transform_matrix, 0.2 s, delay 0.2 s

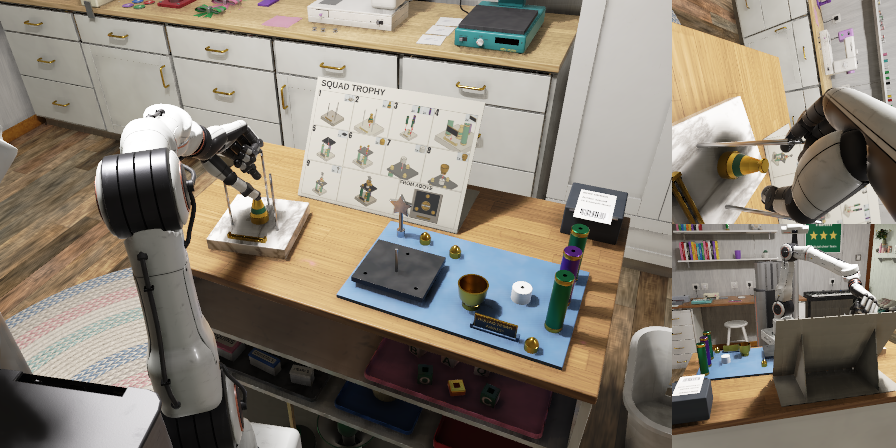R 657 103 915, 19 -54 -82, 96 27 4, 34, tips 21 28 177, 21 105 178, 9 62 105, -14 57 93, -30 56 84. Base. Camera -438 -347 1650, 78 19 -59, 20 -98 -5
matrix: -0.199 0.962 0.188 0.657 0.797 0.271 -0.540 0.103 -0.570 0.042 -0.820 0.915; gripper: 0.034; thumb: 0.021 0.028 0.177; index: 0.021 0.105 0.178; middle: 0.009 0.062 0.105; ring: -0.014 0.057 0.093; little: -0.030 0.056 0.084
base: 0.000 0.000 0.000

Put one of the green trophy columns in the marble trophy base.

matrix: -0.206 0.959 0.194 0.651 0.795 0.280 -0.539 0.074 -0.571 0.043 -0.820 1.001; gripper: 0.035; thumb: 0.021 0.027 0.177; index: 0.021 0.106 0.178
